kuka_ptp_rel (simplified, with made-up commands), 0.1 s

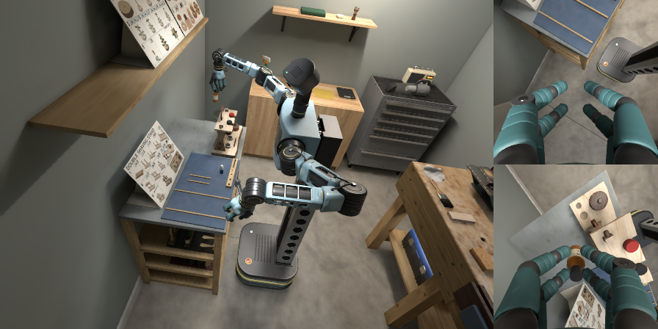R joints 96 64 -83 54 -95 102 21, 504 -553 343, 0 1 -100, -85 53 0, 12, tips 18 -14 131, 19 14 131, -19 15 131, -19 -15 131. L joints 74 135 -69 133 -59 75 -155, 263 419 341, 24 -26 -93, -87 -48 -9, 21, tips 19 18 131, 19 -19 131, -19 -19 131, -19 18 131. Torso joints 817. Base. Camera 249 1031 1155, 0 -74 -67, -99 -9 11

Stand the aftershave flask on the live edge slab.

R: PTP_REL {A1 -2.95, A2 1.75, A3 -0.31, A4 0.65, A5 0.92, A6 -3.08, A7 -1.01}
L: GRIP(21.2)
